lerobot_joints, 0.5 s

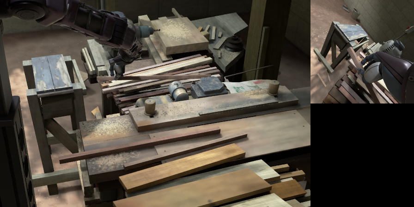R joints 42 45 -65 37 120 -32 -67, 526 -390 637, 1 -2 -100, 91 41 0, 3, tips 20 42 97, 21 62 105, 2 53 108, -10 48 104, -24 62 92. Torso joints 620. Camera -1029 -339 1506, 84 -11 -53, -12 -99 2
{"j1.pos": 41.7, "j2.pos": 44.9, "j3.pos": -65.2, "j4.pos": 36.6, "j5.pos": 119.7, "j6.pos": -32.3, "j7.pos": -67.2, "grip.pos": 4, "thumb_x.pos": 20.1, "thumb_y.pos": 41.6, "thumb_z.pos": 97.5, "index_x.pos": 20.6, "index_y.pos": 61.8, "index_z.pos": 105.4, "middle_x.pos": 2.5, "middle_y.pos": 53.3, "middle_z.pos": 107.8, "ring_x.pos": -10.0, "ring_y.pos": 48.2, "ring_z.pos": 103.6, "little_x.pos": -23.5, "little_y.pos": 62.3, "little_z.pos": 92.0, "t1.pos": 620.5}

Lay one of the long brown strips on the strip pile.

{"j1.pos": 42.2, "j2.pos": 46.8, "j3.pos": -66.9, "j4.pos": 40.1, "j5.pos": 118.7, "j6.pos": -31.2, "j7.pos": -64.1, "grip.pos": 0, "thumb_x.pos": 18.3, "thumb_y.pos": 68.6, "thumb_z.pos": 73.8, "index_x.pos": 18.5, "index_y.pos": 41.0, "index_z.pos": 98.9, "middle_x.pos": 3.1, "middle_y.pos": 42.6, "middle_z.pos": 103.8, "ring_x.pos": -8.9, "ring_y.pos": 37.1, "ring_z.pos": 98.9, "little_x.pos": -23.4, "little_y.pos": 62.2, "little_z.pos": 92.0, "t1.pos": 568.6}
